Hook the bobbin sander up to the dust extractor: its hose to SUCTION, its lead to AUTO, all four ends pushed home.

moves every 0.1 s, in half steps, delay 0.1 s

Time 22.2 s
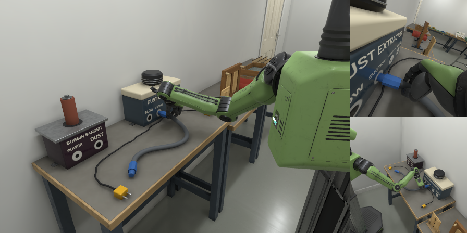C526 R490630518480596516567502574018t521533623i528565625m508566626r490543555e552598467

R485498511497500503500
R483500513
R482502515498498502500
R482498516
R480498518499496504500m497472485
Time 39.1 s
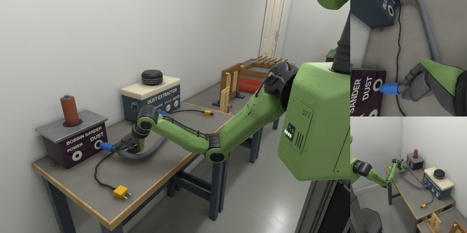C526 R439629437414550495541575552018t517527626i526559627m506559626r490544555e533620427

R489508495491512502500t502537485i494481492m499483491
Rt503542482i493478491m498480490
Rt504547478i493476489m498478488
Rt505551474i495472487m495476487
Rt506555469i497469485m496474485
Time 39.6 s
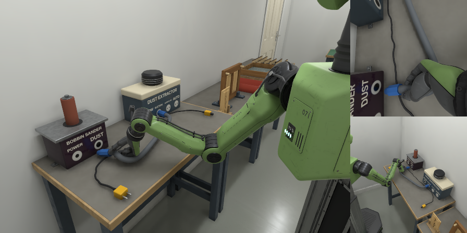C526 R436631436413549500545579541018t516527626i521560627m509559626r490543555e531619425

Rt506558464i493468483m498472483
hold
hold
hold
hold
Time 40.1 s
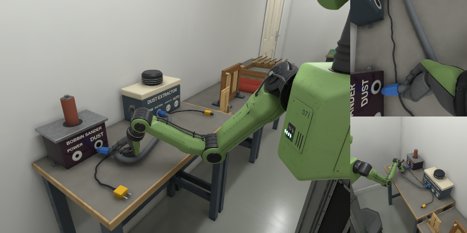C526 R436631436413549500545579541017t517528626i524560627m506559626r490543556e531619425

hold
Ri493467483
R502498502500502502500
R500498508497510512500
R501498515496516520500
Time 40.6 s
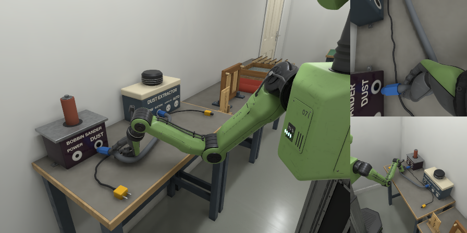C526 R436631436413549500545579541016t517528625i524560627m506559626r490543556e531619425

R499500514496514518500
R497498512497510514500
R496500507
hold
R500498502
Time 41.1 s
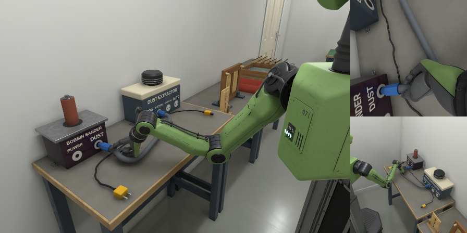C526 R435630439408538507537586535016t517528625i525560627m506559626r490543556e535621427

hold
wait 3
R496500501498504500500
R491500502
R489500504498504500500
R489502506
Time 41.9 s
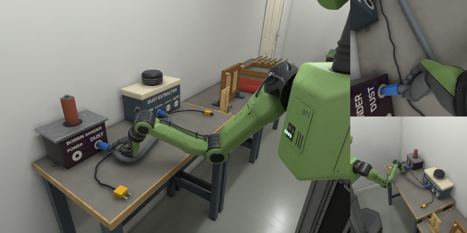C526 R434630439408538507538586534016t517528625i525560627m506559626r490543556e534621427

R489502504
R487502501498502502500
R485502501
R483502502
R482502506500502502500
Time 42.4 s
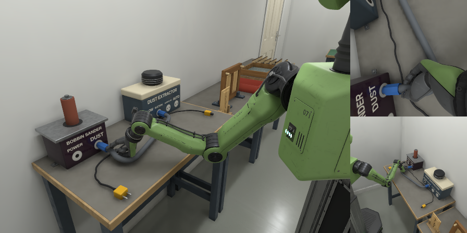C526 R431631440408538508538586533016t517528625i525560627m506559626r490543556e532619426

R484502509
R485498511
R481498512
R478500516
R476500517500504500500
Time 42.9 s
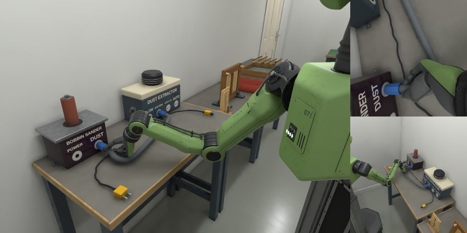C526 R429631441408538508538586533016t517528625i525560627m506559626r490543556e530618426

R473500519
R476500515
hold
hold
R486500509
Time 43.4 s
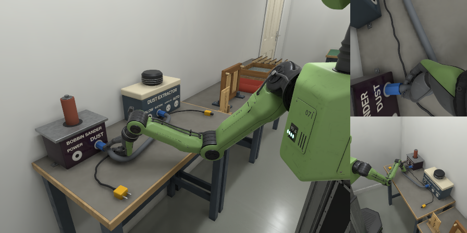C526 R428631442408538508539586533016t517528625i525559627m506559626r490543556e529617426

R493500503
R496500501500502502500
R500500498498502502500
hold
R498500500
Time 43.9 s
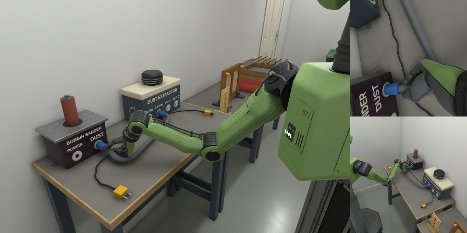C526 R429631441408538508538587533016t517527625i525559627m506558626r490543556e530618426

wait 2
Rt506557466i492469484
Rt504546478i495478490m499481489r500499502
R498500502500502502500t500519493i498496496m500498496r500499505
Rt498498499i497510498m501511499r500500507
Rt497495499i494511499m502513500r500500507
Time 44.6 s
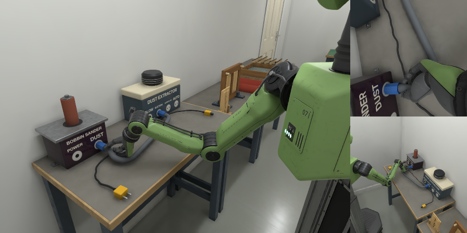C526 R428631441407537508537587533017t517529625i528562626m505560625r489542559e530618426

Rt497493500i496509499m501512501r501499507
Ri499504500m501510501r501498506
Rt500498500m500508500r501498505
R503506503m500507500
R511500507502502500500r500499502
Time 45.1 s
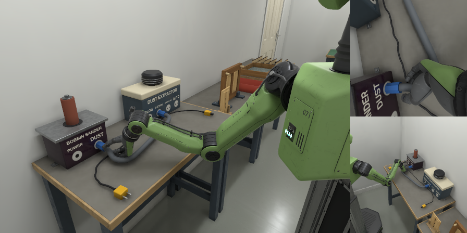C526 R428630441407537508537587533033t515522624i523571625m507570625r490540568e530618426

R518494512504502501500i501500500r500499501
R523488517506502501500r500499500
R529478519506502501500m500499500r500500498
R536462514508502502500m500496500
R539448509508502502500m500496500r500501498
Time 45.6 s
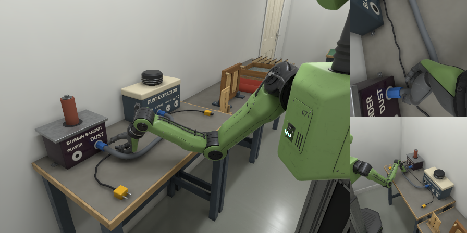C526 R434627444407536511537586536036t515522624i524571625m507575625r490539568e533619429

R540440503506502501500m500497500
R535440500504502499500r500501499
R521460498
R506486499502500500500
hold
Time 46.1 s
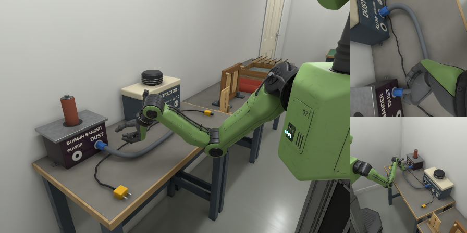C526 R442614445407535513537584539034t515522624i524571625m507571625r490540566e534618433

hold
hold
Rt500497501i500505502m500502501r500500501
Rt500486502i499516503m499511502r500498513
Rt500474501i498524501m499523502r499509538
Rt500471498i497527497m498528500r497545553
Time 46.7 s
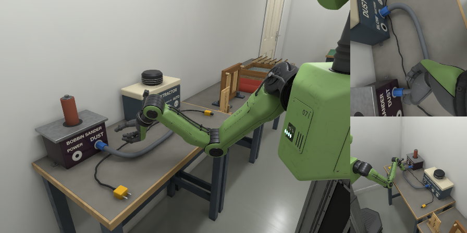C526 R442614445407535513537584539044t515518625i524578627m506575626r490539570e535619433

Rt500479497i498519496m498524498r498565539
Rr499549516
Rr500527500
Rr500511498
hold
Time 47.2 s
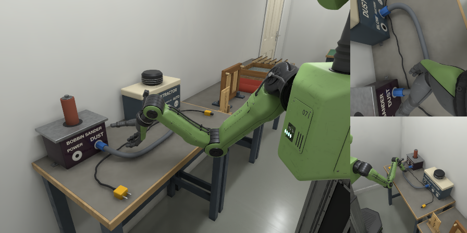C526 R442614445407535513537584539096t515488623i521605624m504606625r488600623e535619433

hold
hold
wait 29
R502494502507494506500t500513502i500488502m500492500r500492500
R503488505514486511500t500517502i500483502m500488500r500488500
R507486508521478515500t500515501m500488500r500488500
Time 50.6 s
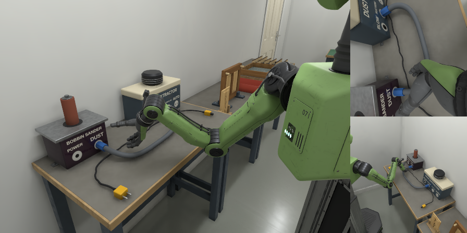C526 R442613445406533512535584542096t515490624i521603625m504605625r488605622e536619434

R508486508529472519500t500510500i500490500m500488500r500488500
R512488511536466520500t500503500i500498500m500488500r500488500
R515492514541464519500t500504500i500498500m500495500r500495500
R517496514543462518500t500503500i500497500m500496500r500496500
R518500512544460516500i500497500m500498500
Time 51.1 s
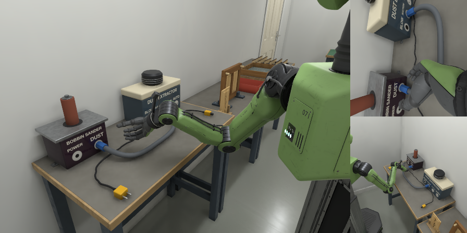C526 R445610447402517493507571570065t515507625i521587626m504586625r488586621e551621445

R518504510544460514500t500498500i500502500m500499500
R519506508542458513500t501508500i500497500m500497500
R519508508541456511500t500501500i500499500m500499500
R519510508541456509500t500510499i500495499m500497499
R519512508539454507500t500497500i500500499m500501500
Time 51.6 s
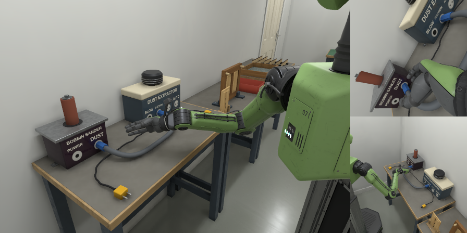C526 R450611448409514462469536588056t515513625i521584626m504583625r488584621e570611464

R519512506538452504500t500497500
R521510507536452504500i500502500
R523508507534450502500
R526508510534450502500
R528508510533448501500
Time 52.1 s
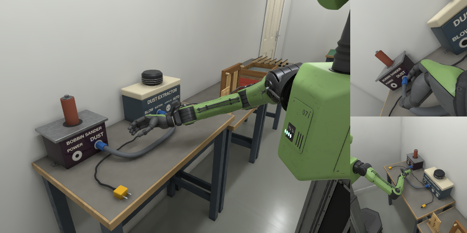C526 R456614449432530434432505573058t515511625i521584625m504584625r488584621e576588481

R532504511533448499500
R534502512533448499500
R538500515531448499500
R542500515529448498500
R544498516529446498500
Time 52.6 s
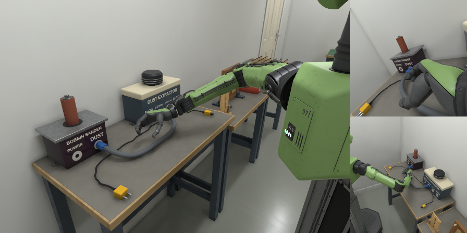C526 R467617452467553422406489532058t515510625i521584625m504584625r488584621e571565488

R545498518530446496500
R547498519530446496500
R547500519528446496500
R545504518524450495500
R539508517520456494500
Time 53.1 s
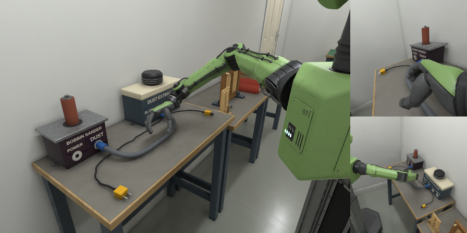C526 R481618458506574433403490480059t515510625i521584625m504584625r488584621e560546487

R532510513515464495500
R525508510511472496500
R513504505505484497500
hold
hold
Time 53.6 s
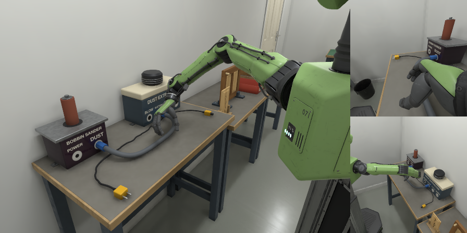C526 R489620462527581448413498451059t515510625i521584625m504584625r488584621e551539484

hold
B500500501
B501500508
B502500521
B504500536
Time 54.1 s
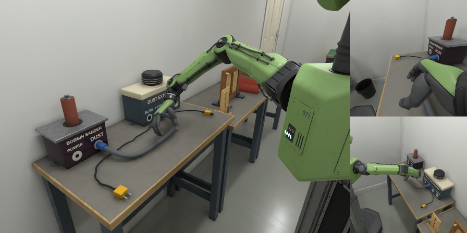C526 R488620460528581448413498450059t515510625i521584625m504584625r488584621e549540484

B506500549
R497500495 B507500560
B508500568
B508501573
B508501574
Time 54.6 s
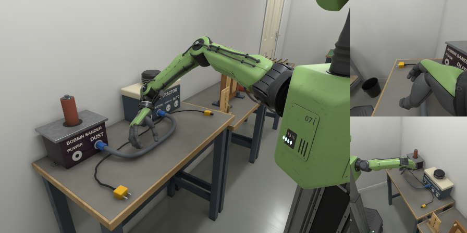C526 R466620435538581455426498433059t515510625i521584625m504584625r488584621e524540472

B508501572
B508501566
B507500558
B506500547
B504500535
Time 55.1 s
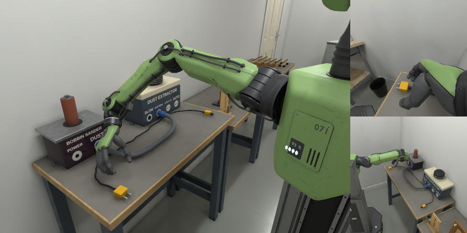C526 R449620400548581466444498417059t515510625i521584625m504584625r488584621e495539450

R502500502 B503500521
hold
R501500504
hold
hold
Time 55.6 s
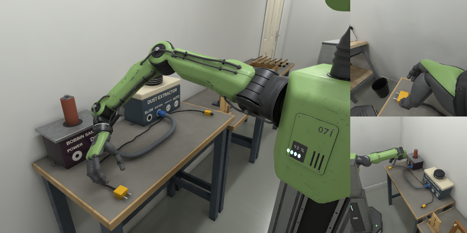C526 R446620392550581468449498414059t515510625i521584625m504584625r488584621e488540442

hold
hold
R507520497503500505500i500499500m500499500r500495500
R512540492505502507500t500509499i500495500m500497499
R514546491506502510500t500503500i500496500m500497500r500497500
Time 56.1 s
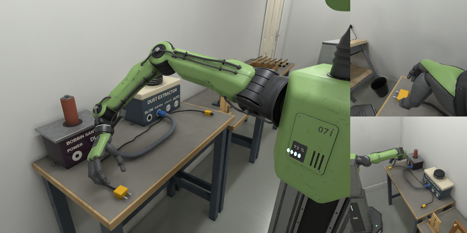C526 R447623392548582469449498414058t515511625i521583625m504583625r488582622e488540442

R514544493508500510500t500508499i500495500m500497500r500499500
R512538492506500510500t501519497i499488499m500493499
R510530494506500510500t500503500i500498500m500499500r500496500
R507524495505500507500t501510498i500493499m500495499
R505516497503500505500t499491502i500503501m500499501
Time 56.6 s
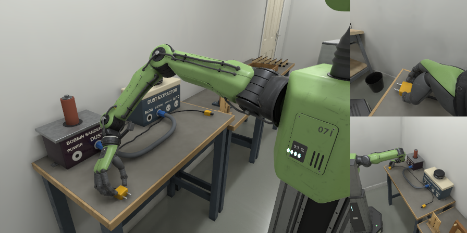C526 R450633390541587474448499414036t515525623i521574625m504578625r488578622e488542443

R502508498
Rt499492501i500503501m500500501
Rt500497500i500501500
Rt500506500i500494500m500496500r500496500
Rt500506500m500495500r500490500
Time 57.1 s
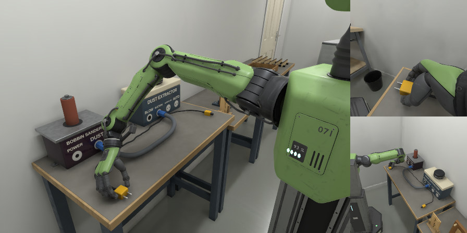C526 R450635390540588475448499415043t515517625i521576626m504576625r488576622e488543443

Rt500506500i500494500m500495500r500495500
Rt500502500m500495500r500495500
Rt500501500m500499500r500496500
Rt501514497i500491498m500497499
Rt503527492i500485496m500494498r500497500
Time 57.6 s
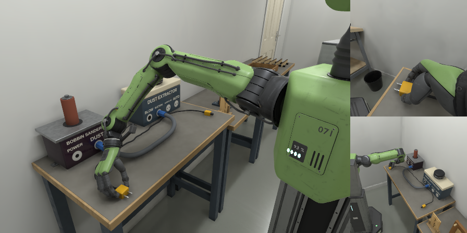C526 R450635390540588475448499415034t515522625i521570626m504571626r488566622e488543443

Rt504535487i499480493m500490496
hold
Ri499478493m500488496r500498500
hold
Ri500477493
hold
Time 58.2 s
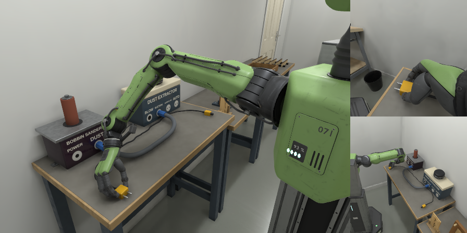C526 R450635390540588475448499415030t515525624i520570626m504571625r488563622e488543443

R500498498
R502484498495496497500t503531489i499478493
R511468498487492493500t502530489m501489496
R535468500474488490500t502529490i500479494
R561476501464486486500t502528491i500480495
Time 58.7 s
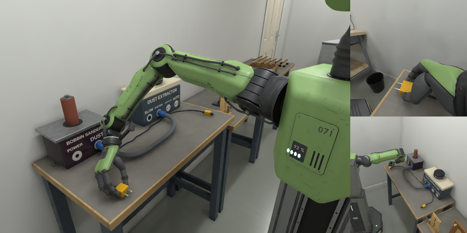C526 R451632389543586472451496413030t515525624i520570626m504571625r488563622e489543444

R577486503461492481500t502527491m500490497
R579496505462498477500t502526491i499481494
R564500506470502477500t502525492i499482495
R546500506480502479500t502524493i499483495m500491497
R524498503490502488500t503525492
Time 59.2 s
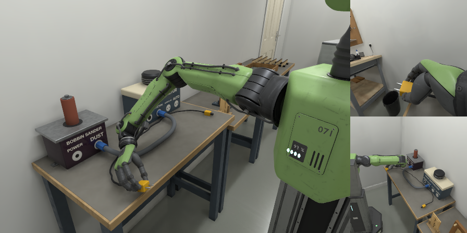C526 R469628389557565449453475415030t514525624i521569626m504570625r488563622e500556454

R508500500t503526492i500482495
Rt503527491
Rt503529490i499481494m501490497
hold
B500500495
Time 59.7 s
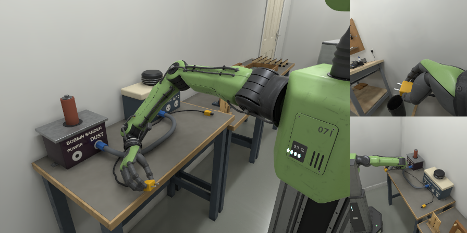C526 R472628389560559446451474417030t514525624i521569626m504570625r488563622e502558455

B501500485
Ri500480494 B502500473
R502500502 B503500463
B503500454
R500500502 B504500445
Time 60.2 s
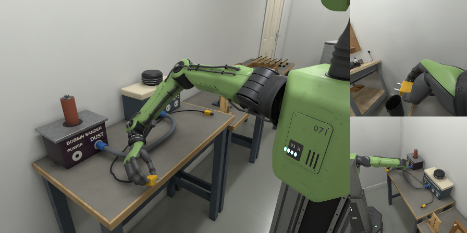C526 R474628397556559442445474420030t514525624i521569626m505571625r488563622e508558461

B505500437
B505500431
B505500427
B506500423
Rt505528491i499481494 B506500420
